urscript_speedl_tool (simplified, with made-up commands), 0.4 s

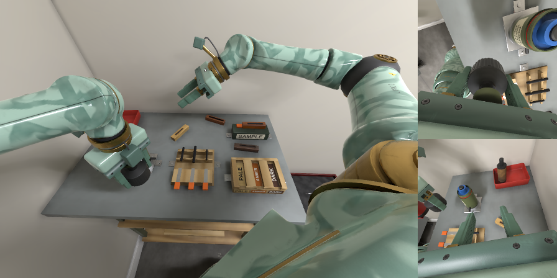R -82 258 413, -81 58 -13, -15 0 99, 47. L -185 345 204, 0 100 0, 50 0 87, 59. Base. Head -37 47. Camera 451, 0 73 68, 100 0 0

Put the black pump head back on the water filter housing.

right: speedl(in_tool([0.000, 0.000, 0.000, 0.00, 0.00, 0.00]), a=5)
right: rq_move(147)
left: speedl(in_tool([0.073, 0.053, -0.113, 0.00, 0.00, -0.50]), a=5)
left: rq_move(141)
set_base([0.000, 0.000, 0.000])
set_head([0.00, 0.00])
